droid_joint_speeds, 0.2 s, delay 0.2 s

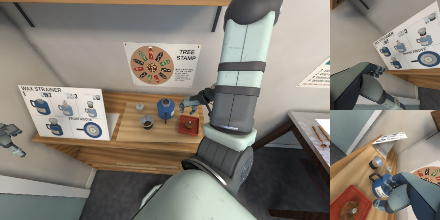R joints 153 26 -70 135 -58 -11 -89, 297 -395 158, 5 -2 -100, 88 48 4, 31, tips 13 18 104, 18 61 105, 3 61 105, -10 61 102. L joints 135 36 64 107 68 -1 -21, 532 174 298, 0 0 -100, -100 0 0, 81, tips 13 10 103, 18 -89 104, 3 -89 105, -11 -90 102. Torso joints 794. Base. Head -44 52. Camera 106 -52 660, 44 -42 -79, -69 -72 0

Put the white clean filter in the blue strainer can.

[-0.31, -0.22, 0.85, -0.64, 0.14, 0.00, 0.74, 0.61, 0.000, 0.000, 0.000, 0.000, 0.000, 0.000, 0.000, 0.000, 0.000, 0.000, 0.000, 0.000, 0.01, 0.01, 0.00, 0.02, 0.01, 0.00, 0.01, 0.00, 0.000, 0.000, 0.000, 0.000, 0.000, 0.000, 0.000, 0.000, 0.000, 0.000, 0.000, 0.000, 0.000, 0.000, 0.000, 0.00, 0.00, 0.00]
